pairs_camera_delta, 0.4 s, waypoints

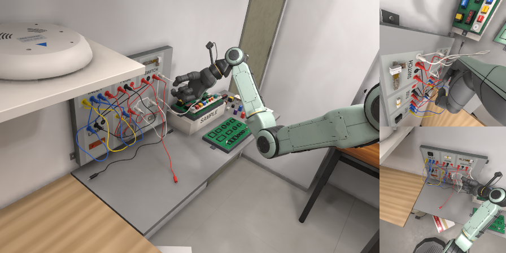R -67 -142 1100, -88 26 -40, -22 53 82, 9, tips 22 36 128, 23 76 130, 8 52 89, -13 48 80. Base. Camera 790, 13 -82 -55

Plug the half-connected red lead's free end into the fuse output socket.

position x=+54 y=+34 z=-31 rotation rx=+28.3 ry=-11.6 rz=-1.3 grip=-1 thumb thumb_x=+0 thumb_y=+0 thumb_z=+0 index index_x=+0 index_y=+0 index_z=+0 middle middle_x=+0 middle_y=+0 middle_z=+0 ring ring_x=+0 ring_y=+0 ring_z=-1 | base forward=+0 left=+0 turn_left=+0.0
